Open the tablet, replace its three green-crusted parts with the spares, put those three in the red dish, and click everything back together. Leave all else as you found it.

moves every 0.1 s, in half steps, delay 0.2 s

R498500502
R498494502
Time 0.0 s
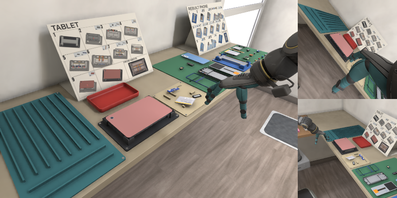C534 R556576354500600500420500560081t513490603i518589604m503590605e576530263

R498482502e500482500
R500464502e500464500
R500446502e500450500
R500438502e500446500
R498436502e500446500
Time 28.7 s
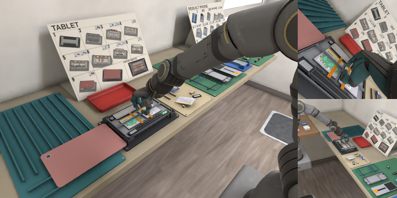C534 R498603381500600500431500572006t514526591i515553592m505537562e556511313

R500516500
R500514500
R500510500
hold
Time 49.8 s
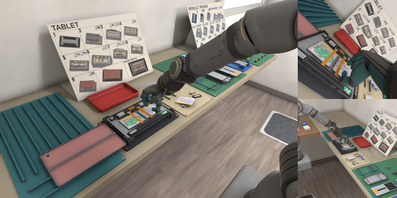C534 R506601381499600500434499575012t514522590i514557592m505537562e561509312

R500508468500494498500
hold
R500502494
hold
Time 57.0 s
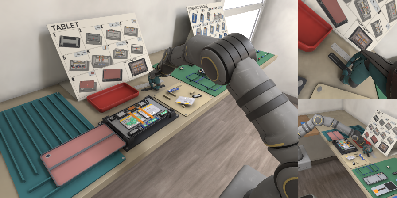C534 R510613437499600500456500590005t514526590i515551591m506537557e543537345

Rt500494501i499508501
Rt500495501i499506501
hold
Ri499503501
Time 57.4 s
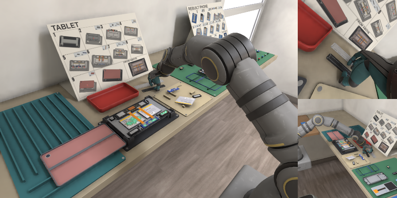C534 R510613437499600500456500590015t514520590i514558591m506536562e543537345

Rt500503499i500498500m500500499
Rt500509498i501492498m500500497
Rt501514495i502487495
Rt501510497i502491497m500500497
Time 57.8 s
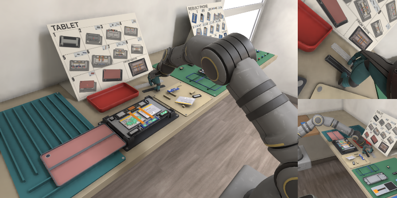C534 R510613437499600500456500590017t514519590i514560591m506536562e543537345

R500494500t500494502i499506503m500500502
R500486500t500492502i499507503
R500478500t500491502i498508503
R502476500t500496501i499503501
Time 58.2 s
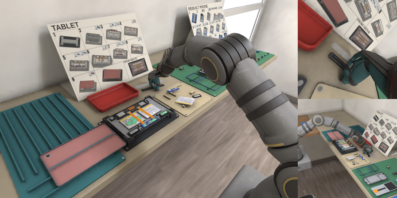C534 R510613437500600500456500590006t514526589i515553589m506536560e543537345

R502482500t500499500i500500499
R500490500t500501500i500499499
hold
Rt500501500
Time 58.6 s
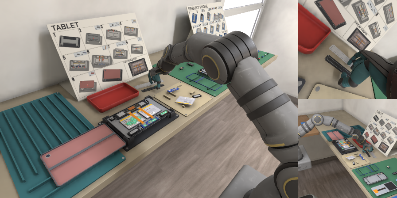C534 R511610437500600500456500590017t514519591i514560591m506537562e543536344

hold
hold
R502484490500496500500
R505470478500492500500t500504499i500496499m500500499
R508460454500488500500t500502500i500498500m500500501
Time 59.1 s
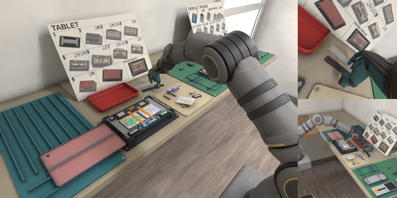C534 R511609437500600500455500589016t514520591i514559591m506537562e544535344

R511462428500486500500t500503499i500497499m499500500
R517468405500484500500t501508498i501493498m500500498
R518474385498484498500t500499500i500499500m499500500
R522482375498482498500t501504499i501495499m500500499
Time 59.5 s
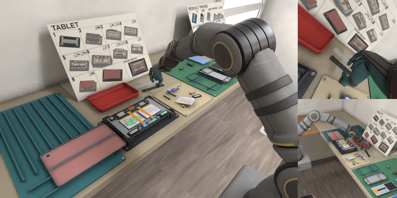C534 R512603427499600501449499586009t514524590i515555590m505536562e548525336

R520490369498482498500t500496501i500503501m500500502
R522496369498482500500t500498501
R522502373498482500500i499503501m500500501
R519506387498482500500
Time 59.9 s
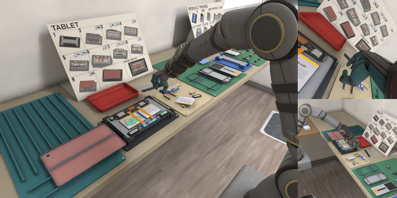C534 R515601409500600501441499581008t515525590i515554590m505536562e555516327

R517510403498484498500
R514512425498486498500
R511514442498488500500
R508512466498492500500
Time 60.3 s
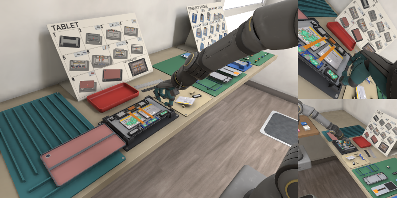C534 R518601390500600501434499575011t515523591i514556591m505536562e564509316

hold
hold
hold
hold
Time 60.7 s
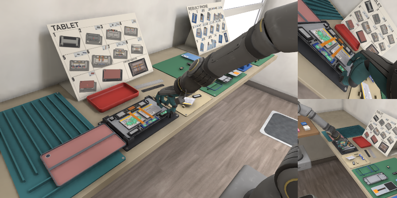C534 R519603384500600500431500572011t515523591i514556591m505536562e568508313

hold
R498510500
R498520500
R498522500
R500518502
hold
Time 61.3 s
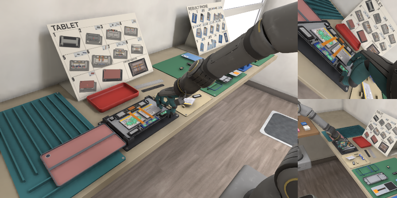C534 R519604384500600500430500572011t515523591i514556591m505536562e567508314

hold
Ri500501501
hold
hold
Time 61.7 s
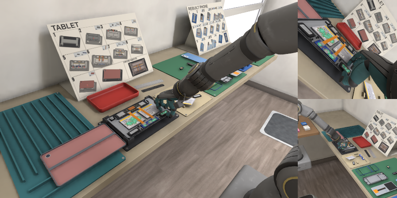C534 R519606384500600500431500572011t515523591i515556591m505536562e566508315

Rt500505500i500496501
hold
hold
Ri500495501
R500504500t500497500
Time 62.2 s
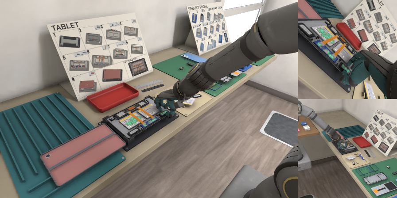C534 R519606384500600500431500572007t515526591i515554591m505536562e566508315

Rt500497500i500499500
Rt500502498i500497498m500500499
Rm500500498
Ri501497498m500500498
Rt501504499i501496498m500500498
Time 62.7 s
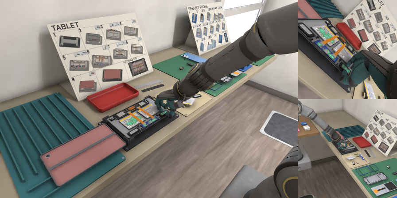C534 R519607384500600500431500572005t515526590i515551591m505536561e566508315

Ri501495498m500500498
Rt501505498m500500498
Ri501494498m500500498
Rt500506498i501493497m500500498
Rt500507498i501492497m500500498
Rt500508497i501492496m500500498
hold
R500500500t501509496i502490495m500501498
R500498500
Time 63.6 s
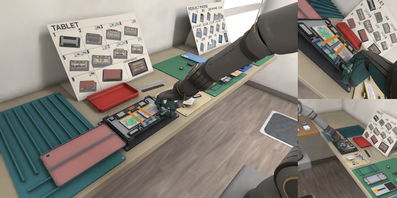C534 R519607384500600500431500572005t514527590i515551592m505536556e566508315

Rt501510495i502489494m500501498
R500494500
R500492500
R500488500
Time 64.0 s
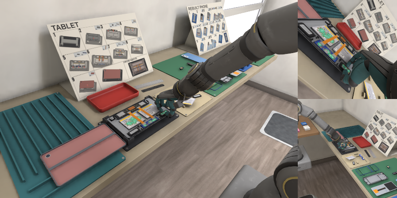C534 R519607384500600500431500572005t514527590i515551592m505537554e566508315

R500488500
R500486502
R502482502
R502484502
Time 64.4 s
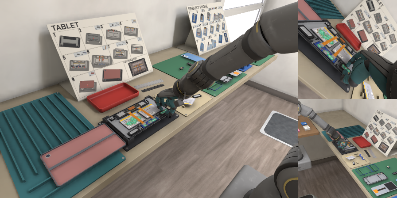C534 R519605384500600500431500572005t514527590i515551592m505538554e567508314

hold
hold
hold
hold
